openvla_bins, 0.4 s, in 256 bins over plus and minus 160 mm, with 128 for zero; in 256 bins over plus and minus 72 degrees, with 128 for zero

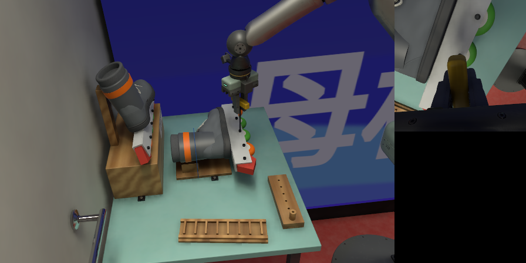R 141 -76 1157, 8 81 59, 85 -36 39, 17. Base. Camera 833, -7 -81 -58

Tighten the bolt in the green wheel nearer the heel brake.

128 128 128 122 64 81 0 128 128 128
